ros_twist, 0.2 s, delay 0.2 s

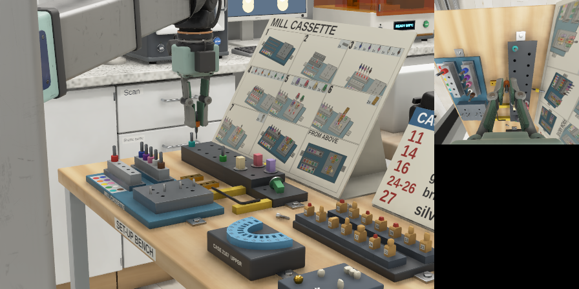R 607 -639 100, 0 0 -100, -1 -100 0, 12. Camera -529 -24 390, 84 -49 -25, -50 -86 -1

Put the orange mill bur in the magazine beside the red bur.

twist: {linear: {x: -0.005, y: 0.201, z: -0.006}, angular: {x: 0.00, y: 0.00, z: 0.00}}
gripper: {position: 0.008}
